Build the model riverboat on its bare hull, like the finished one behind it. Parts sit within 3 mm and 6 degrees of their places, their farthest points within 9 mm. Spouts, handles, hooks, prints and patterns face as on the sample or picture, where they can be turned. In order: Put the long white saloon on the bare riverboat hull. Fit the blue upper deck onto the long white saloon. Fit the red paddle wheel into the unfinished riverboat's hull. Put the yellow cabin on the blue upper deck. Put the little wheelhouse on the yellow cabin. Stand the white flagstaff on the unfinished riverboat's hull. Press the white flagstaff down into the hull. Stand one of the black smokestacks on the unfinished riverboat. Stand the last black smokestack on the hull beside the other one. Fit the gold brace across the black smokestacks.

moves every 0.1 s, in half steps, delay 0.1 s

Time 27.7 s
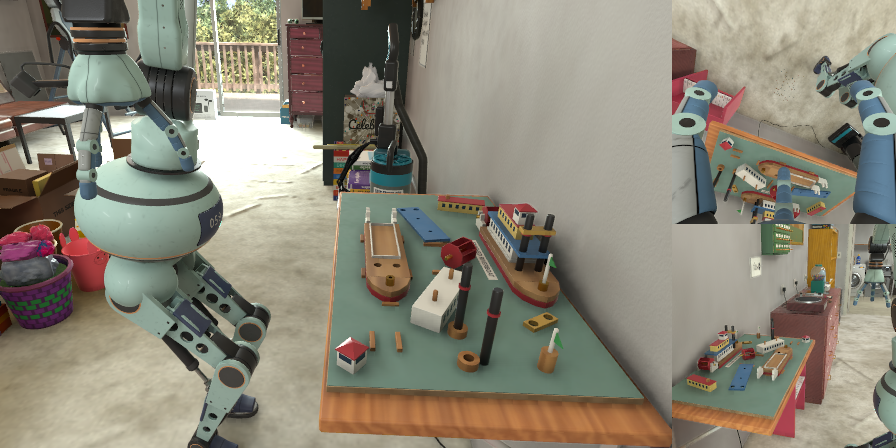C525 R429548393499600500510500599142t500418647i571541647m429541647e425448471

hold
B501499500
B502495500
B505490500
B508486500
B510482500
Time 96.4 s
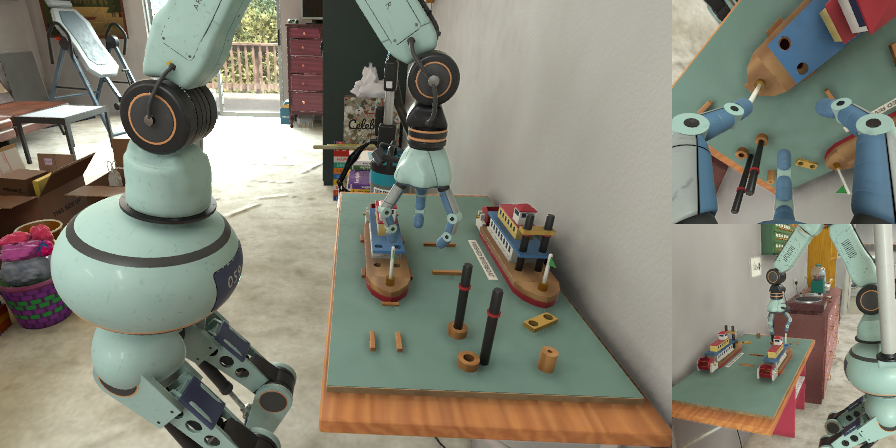C525 R537581415500600500595500532075t500455647i539523646m461523647e480454425

R503512497
R501510499
R500510500
R499512501
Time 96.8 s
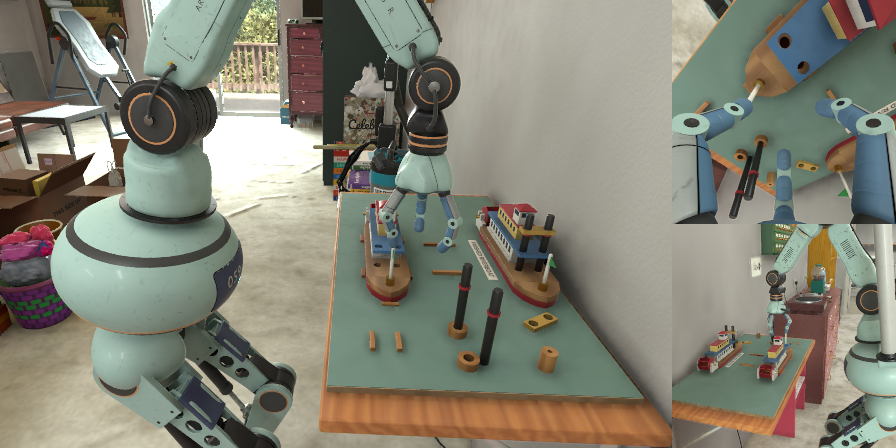C525 R537583414500600500595500532075t500455647i539523646m461523647e481455425

R499512501
R499516501
R500518503
R501518501t500498501
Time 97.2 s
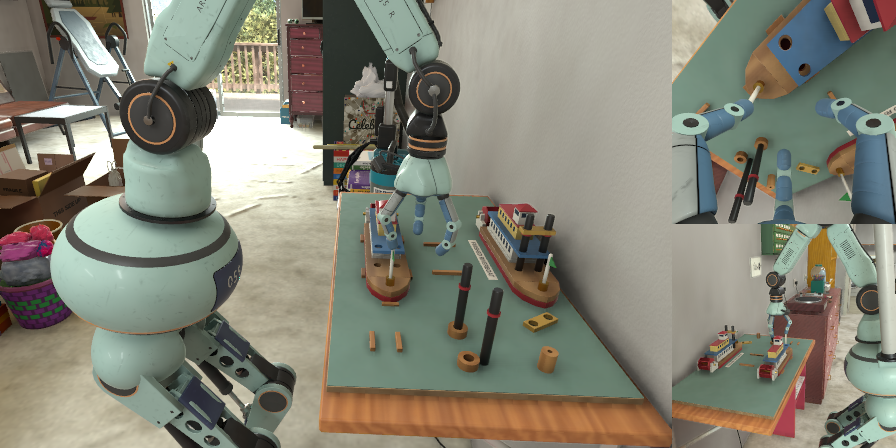C525 R537585414499600499595501532074t500456646i539523646m461523647e482456425

R500520500
R500522500
R500524500t500497502
R500524500501500496500t500496502
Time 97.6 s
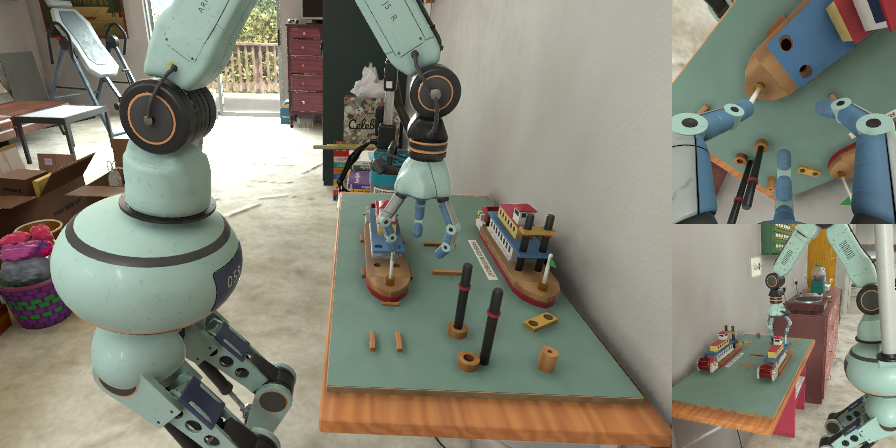C525 R537586414498600499595502532074t500457645i539523646m461523647e484457425

hold
R501522501t500495503
Rt500495503
R501518501t500495503
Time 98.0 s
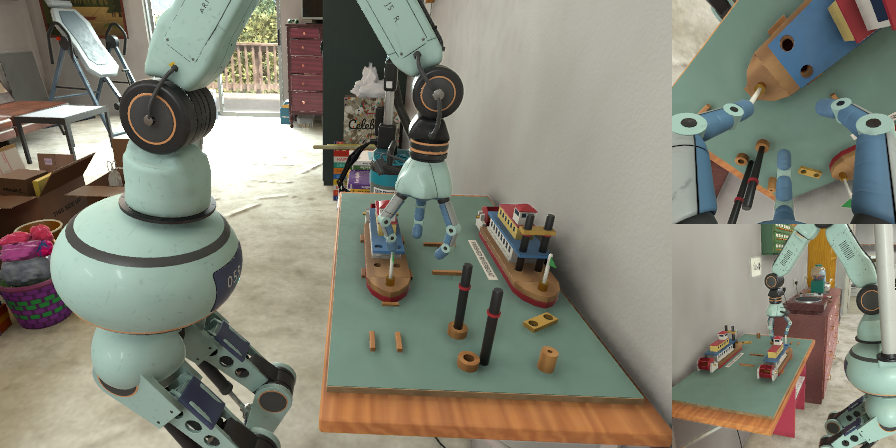C525 R537586414497600498595504532074t500456645i539523646m461523647e484457425

R501512501t500495503
R501502501
R501492501
R501486501
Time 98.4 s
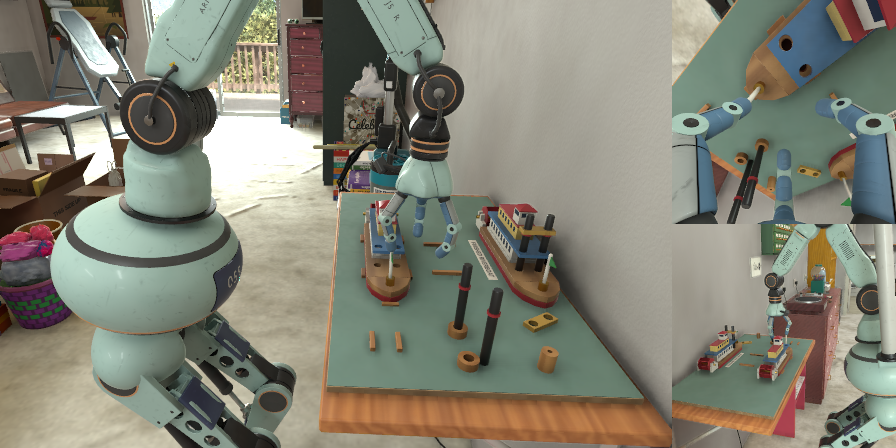C525 R537585414497600498595503532076t500452648i539523646m461523647e483457425

R501486501
R500490500t500503499
Rt500504498
hold
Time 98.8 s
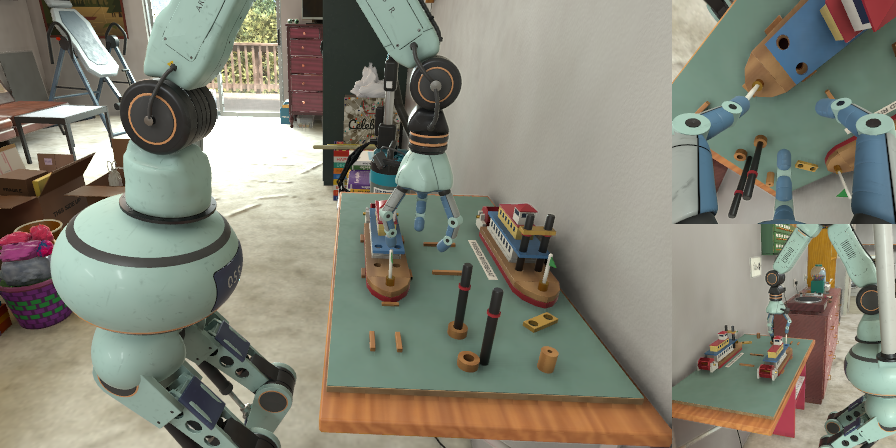C525 R537583415500600499595501532077t500451648i539523646m461523647e481455425

hold
R501488496t500505500i496497500m504498500
R506474489t500512500i490494500m510494500
R513466468500502500500t500512500i490494500m510494500
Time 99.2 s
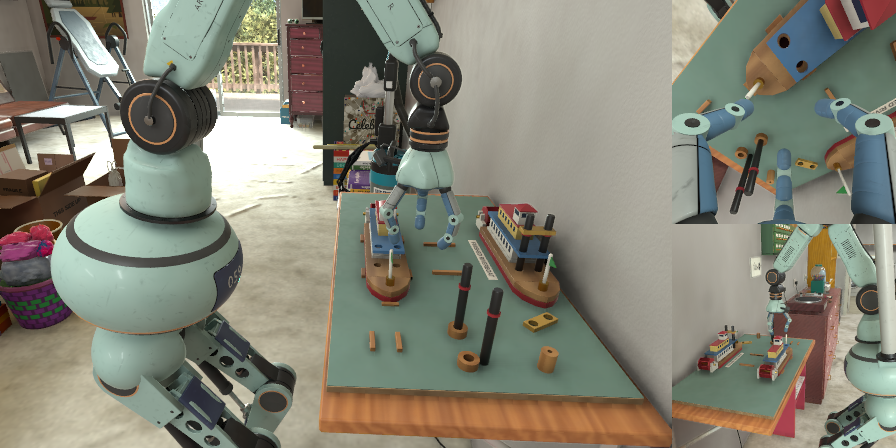C525 R537581414500600499595500532070t500457647i537522646m462522647e480455425

R522464448500506500500t500512500i490494500m511494500
R528468428500508500500t500504499i496497499m505497499
R535472413500510500500t500513496i484491494m516490494
R538478407500512500500t500504499i496498499m504497499
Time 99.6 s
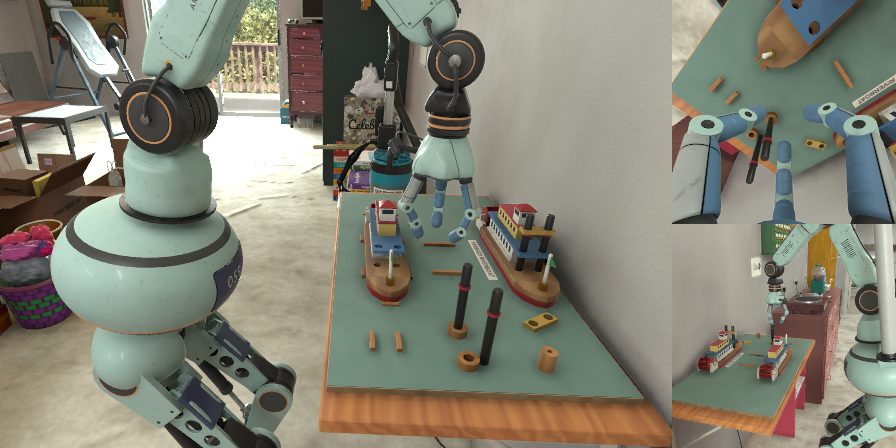C525 R543573401500600500596500528045t500470646i527515646m474515646e479455422

R538484404500512500500t500512496i485492494m515491494
R537490406499512499500t500496502i504503503m496502503
R537494409499510499500i505503503m494504503
R531502423499508499500
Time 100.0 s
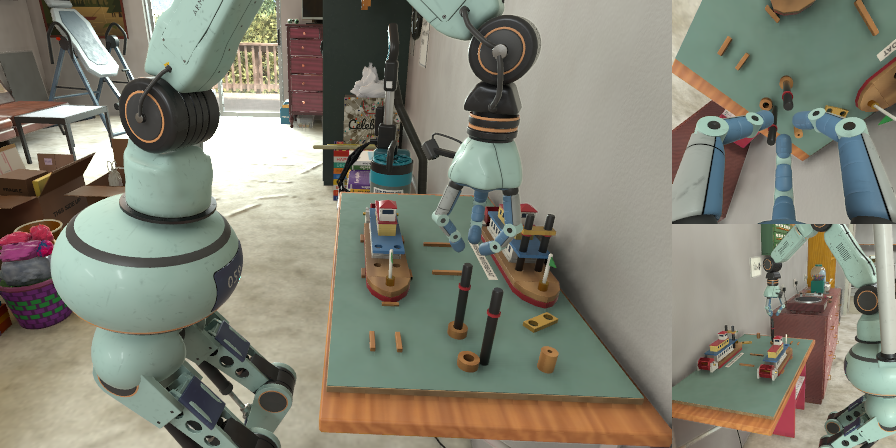C525 R551570380500600500598500519028t500477645i519511644m482510644e485460414

R523508441
R513508465
R507508482
R503506494
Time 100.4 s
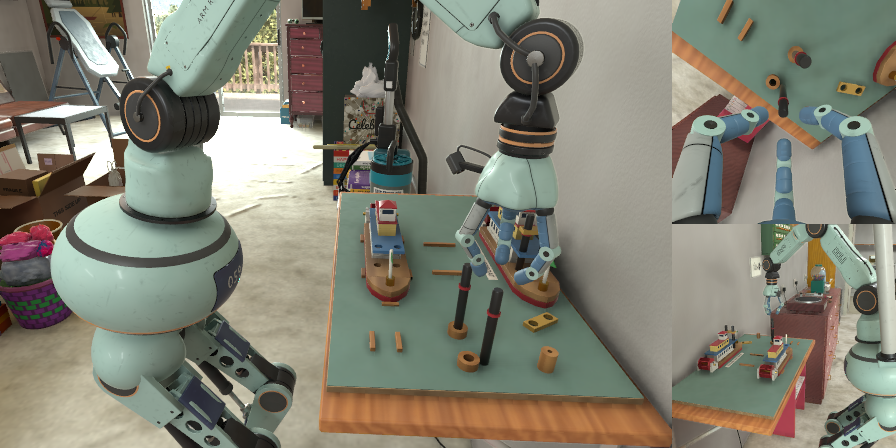C525 R555571369500600500599500516039t500472646i523514646m476514647e490465407

hold
hold
R499522501t500504500i497498500m504498500
R499544501499502501500
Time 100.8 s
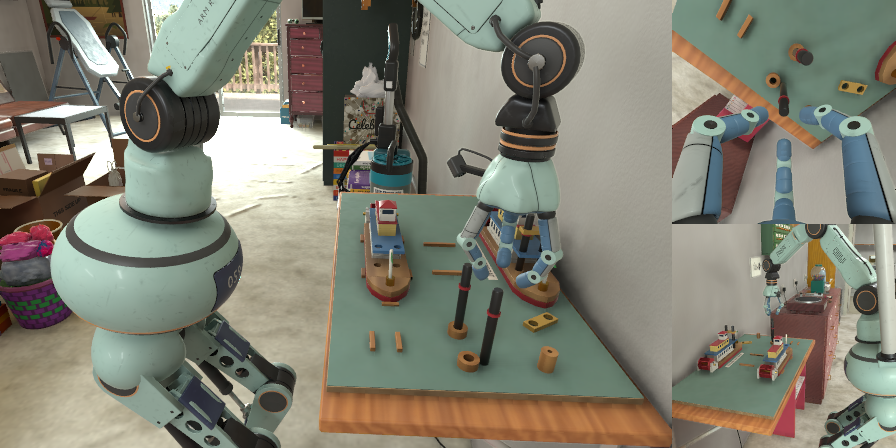C525 R556572369501600499599499516039t500473646i523514646m476514647e491466407

R500554500t500504500i496498500m504497500
R500552500t500504500i496498500m504497500
R499538499t500504500i496498500m504497500
R500520500t500504500i496498500m504498500
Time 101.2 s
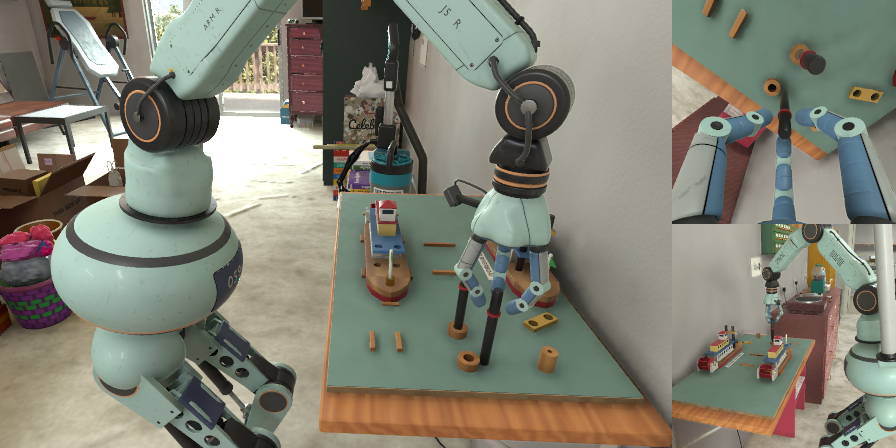C525 R555583369500600499599500515028t500478646i519511646m481511647e495470405

Rt500504500i496497500m505498500
R500504500t500504500i496497500m505498500
Rt500504500i496497500m505497500
Rt500504500i496498500m505497500
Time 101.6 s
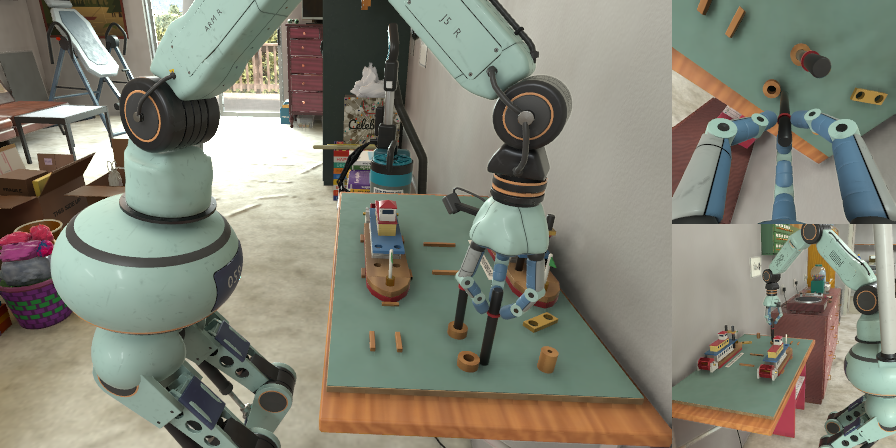C525 R555585369500600499599500515017t500483646i514508646m486508647e495471404

Rt500504500i496498500m505497500
Rt500504500i496498500m505497500
Rt500502499i496498498m504497498
Rt500507496i490494494m510494493
R500500500t500511493i485491490m516491489
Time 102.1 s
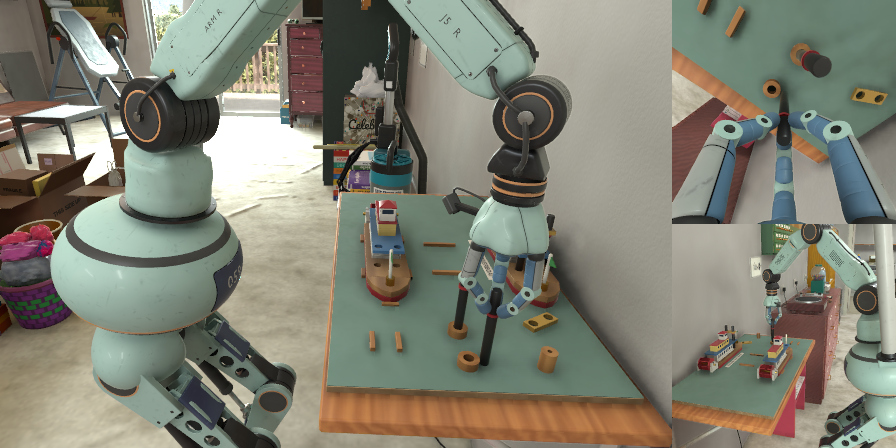C525 R555585369500600499599500515010t500486647i512507647m490506648e495471404

Rt500512493i484491490m517491489
R500498500
R500488500i485492491
R500472500
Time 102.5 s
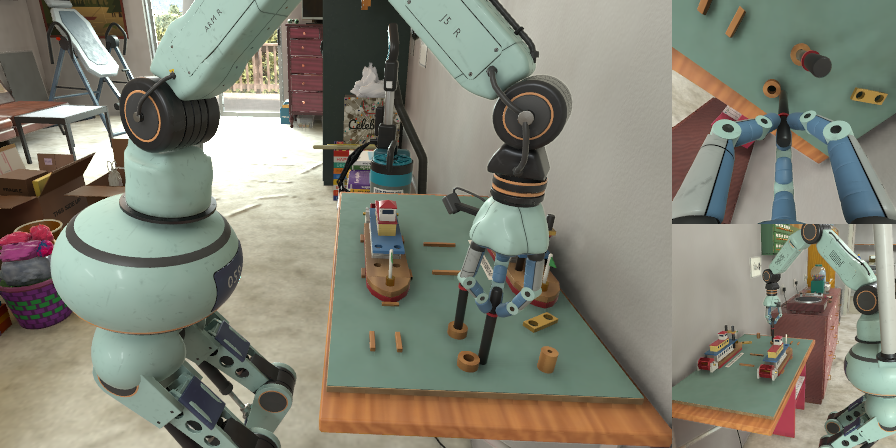C525 R555585369500600499599500515008t500487646i511506646m490505646e495471404

R500452500
R499434501
R499418504
R497408508
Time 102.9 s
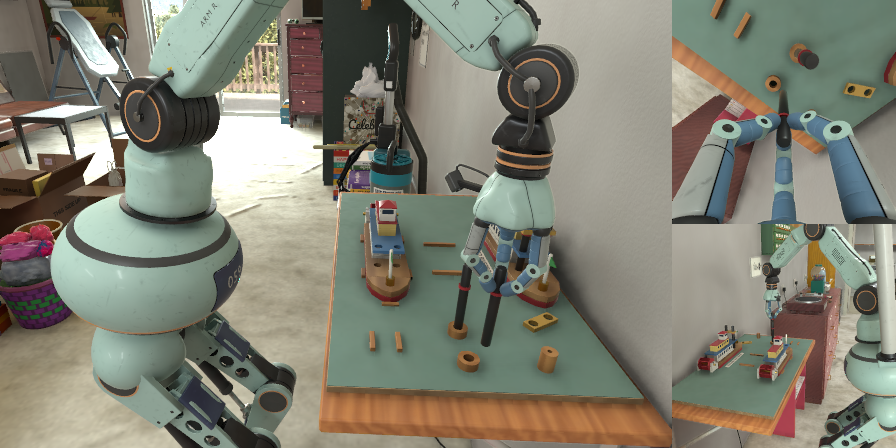C525 R555575369500600499599500515008t500487646i511506646m490505646e492467406

R491410525501502501500
R482422545501506501500
R474438565501508501500
R468460579501508501500
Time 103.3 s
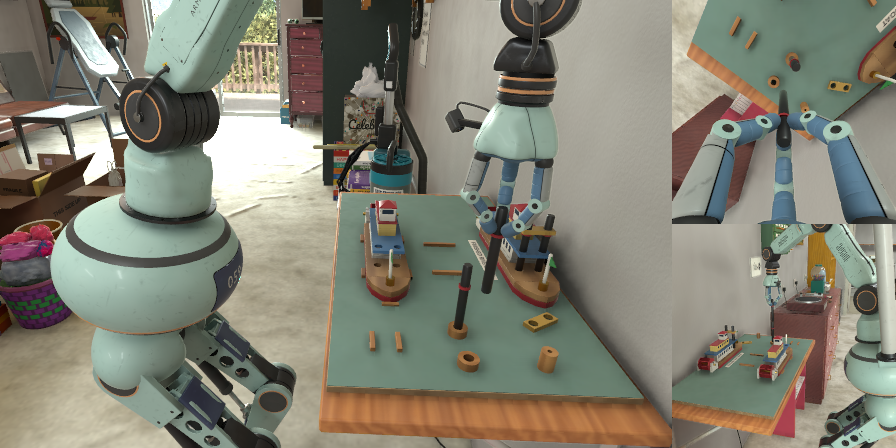C525 R553556374500600499599500513008t500487646i511506646m490505646e483459412

R466480586500508500500
R463494589500508500500
R463506589501510501500
R463516589501510501500
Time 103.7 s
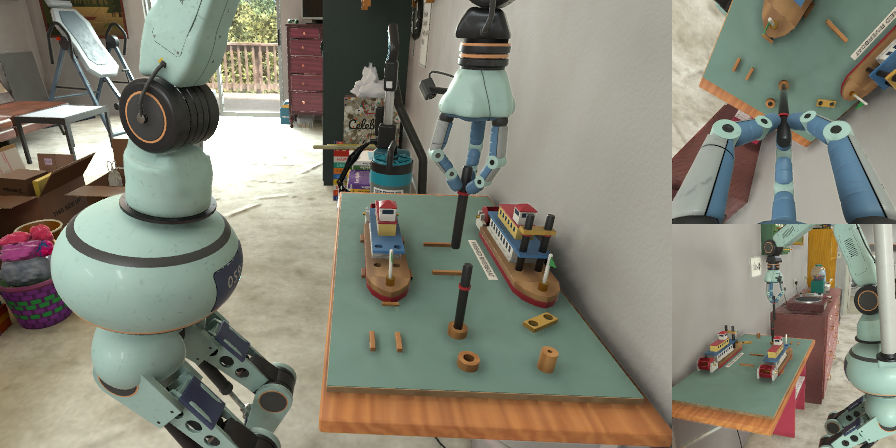C525 R545550393500600499600500507008t500487646i511506646m490505646e472451422

R465524587501508501500
R465528584501508501500
R465536582501508501500
R468542576501506501500
